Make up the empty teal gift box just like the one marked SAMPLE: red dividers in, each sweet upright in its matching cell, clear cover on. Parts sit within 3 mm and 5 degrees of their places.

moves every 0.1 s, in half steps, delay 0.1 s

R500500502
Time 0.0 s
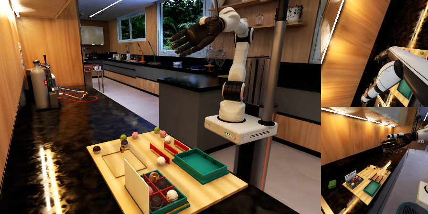C516 R532483447476509403414543526136t521485675i530648677m506649678r482650673l460647646e632479588

Ri499500500m500498500
Ri497500500m500473498r500485502l500497502
Ri494500500m501437479r501441491l502469509
Ri493500499m502423446r502417458l509424494
Rm503446439r503431425l510414454
Rm502478458r502469435l506447436
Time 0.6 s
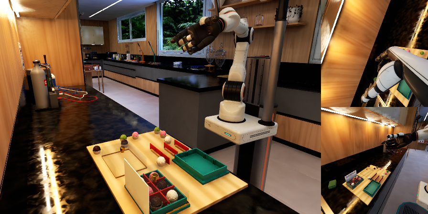C516 R532483447476509403414544525103t521484675i523645677m507572639r484572646l466587649e632479588

Rm501496484l501487452
Rm500499491r501500492l499502479
Ri500501500r501500497l501501493
R494506499506498501500t500506501i500496500l501500496
R484518498516496504500t500511501i500490500
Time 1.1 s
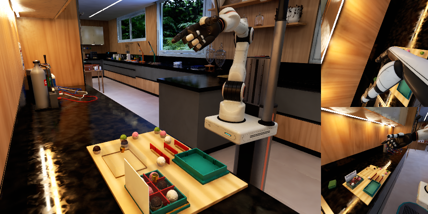C516 R532483447476510403414543526097t521484675i522643678m508562607r486557594l469555587e632479588

R476530499525492507500t500513501i500488500m500500499
R470538499531490508500t500513500i500489499
R466544498534486506500t500512500i500488500
R466544496534484506500t499512500i499488500
R466546498533484508500t500513500i500487500
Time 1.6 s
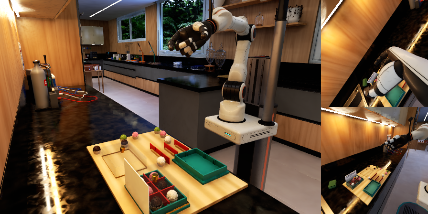C516 R525494446485534407409532527066t522505677i522624678m509562605r486557594l469555585e631477581

R466546498533482508500t500512500i500488500
R466548498531480508500t500511500i500488500
R464548498529478507500t500510500i500488500
R462550500527476507500t500510500i500488500
R462550500527474507500t500510500i500488500
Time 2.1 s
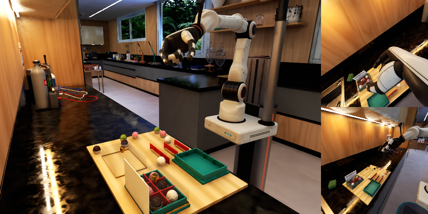C516 R516509446498559419403519516039t521523677i522604678m509562605r486557594l469555585e625473569

R462550500525474509500t500510500i500488500
R462552500523472509500t500510500i500488500
R464554500519470510500t500511500i500489500
R462554500519470512500t500511500i500494500
R462554500517470512500t500511500i500497500
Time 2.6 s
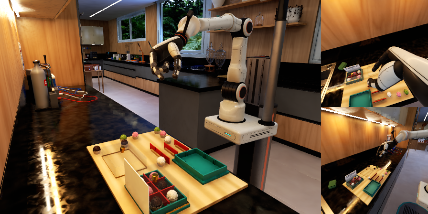C516 R507525446513576436401510492013t521539677i522586678m509562605r486557594l469555585e615471558

R460552501513468514500t500502499i500495499l501500499
R459554503510468515500t501511497i502486496m500500497r500501497l501501497
R461552504508470517500t500503500i500501500m500501500r500501500l501500500
R468546502506474517500t501507499i501496499m500500499r500500499l500500499
R473536503504482515500t500496501i499508502m500500502r500500502l500500501
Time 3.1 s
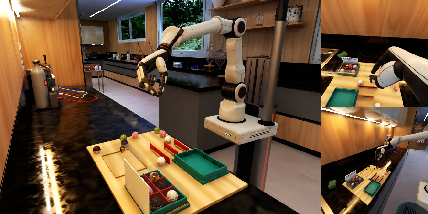C516 R496540447519585451407500464000t522550676i523579677m509562604r486557593l470555584e601472549

R486520502501490508500t499498501
R496506504500496504500
hold
hold
hold
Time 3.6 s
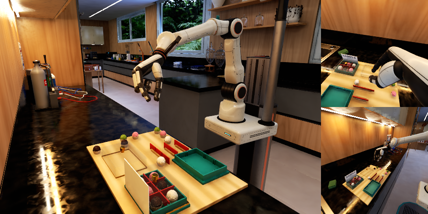C516 R493544447518587454410496457003t521548677i523583678m509562606r486557594l470556584e597472547

hold
hold
R504498502
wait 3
R502500502
R502510502e500514500
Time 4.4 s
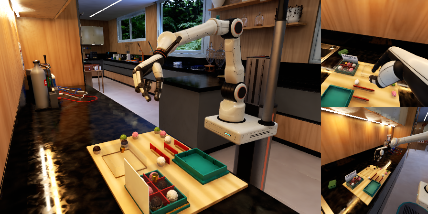C516 R493544447518587454410496457003t521548677i523583678m509562606r486557594l470556584e597472547

R502524502e500528500
R502538502e498538500
R500546502e498540500
R500548502e498542500
R502544502e500542500
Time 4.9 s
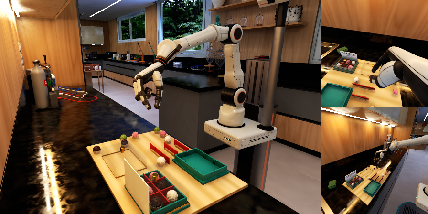C516 R493554447518587454410496457003t521548677i523583678m509562606r486557594l470556584e597480547

R502540502e500542500
R502538502e500542500
R502538502e500542500
R502538502e500542500
R502538502e500542500
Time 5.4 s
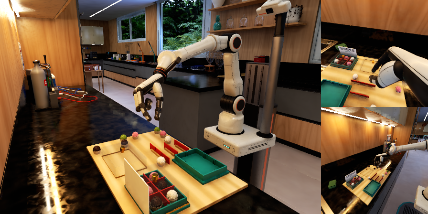C516 R493566447518587454410496457003t521548677i523583678m509562606r486557594l470556584e597491547

R502540502e500542500
R502540502e500542500
R502540502e500542500
R500540502e500542500
R500534502e500542500
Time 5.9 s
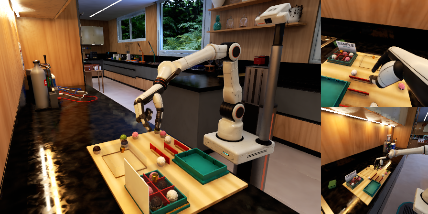C516 R493577447518587454410496457003t521548677i523583678m509562606r486557594l470556584e597503547

R502524502e502538500
R502508502
hold
hold
hold
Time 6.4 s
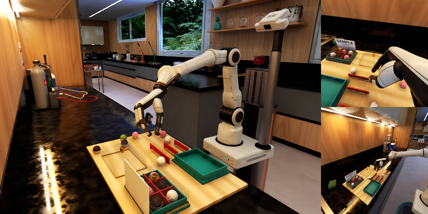C516 R493581447518587454410496457003t521548677i523583678m509562606r486557594l470556584e597510547

hold
R502530496500498500500
R503558488502496500500
R503562488
R503544492
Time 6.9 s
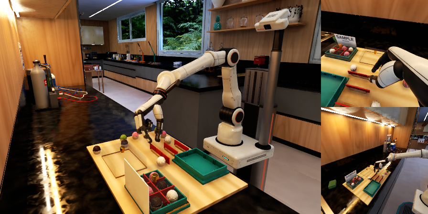C516 R494589445519587455411497455003t521548677i523583678m509562606r486557594l470556584e595510545

R504528498498500500500
R504516500
R502508502
hold
hold
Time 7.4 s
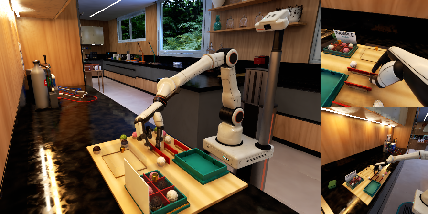C516 R494595445519587454411497455003t521548677i523583678m509562606r486557594l470556584e593511544

Rt500504500i500498500
Rt500506500i500496500
Rt500506500
Rt500505500i500496500
Rt500505500i500496500
Rt500505500i500496500
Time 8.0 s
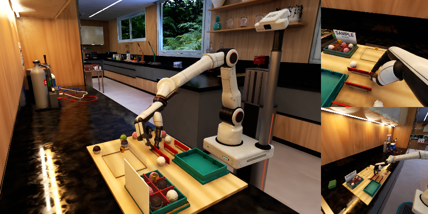C516 R494595445519587454411497455000t521555677i523579678m509562606r486557594l470556584e593511544

Rt500501500i500499500
Rt501511496i502489496m500500498r499500498l500500498
Rt502522491i504478491m500499495r500500496l500500496
Rt504530486i506471486r500500496l501501496
Rm500500495r500500496l501501496
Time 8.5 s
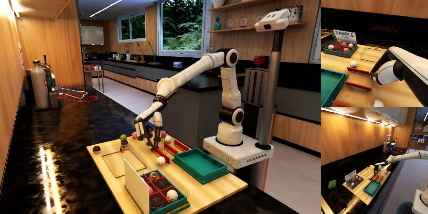C516 R494595445519587454411497455000t521558676i523576678m509561602r486557591l470556582e593511544

Rt503530488i505471487m500500495r500500496l501501497
Rr500500496l501501497
Rm500500496r500501496l500501497
Rm500500496r500501496l500501497
R500496500
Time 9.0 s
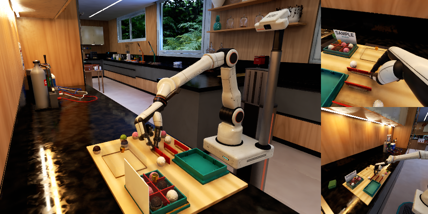C516 R494595445519587454411497455000t522559676i526576678m509561595r486558585l470558576e593511544

R500488500t502529487i503471486m500500496r499501496l500501497
R504476498
R517464492m500501497r499502498l500501498
R536458484502502500500
R560462471504504500500t503529487m500502498r500502499
